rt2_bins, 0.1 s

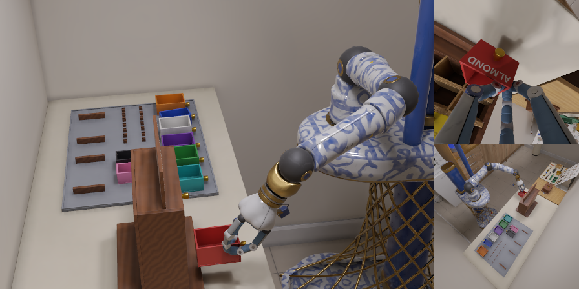R 491 493 919, 57 -2 -82, 0 100 -2, 0, tips 0 -10 146, 5 4 146, -5 4 146. Base. Camera 634 1663 1871, -9 -86 -50, -99 12 -3

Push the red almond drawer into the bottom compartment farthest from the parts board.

0 130 128 128 128 128 128 215 128 128 128 128 128 128 128 128 128 128 128 128
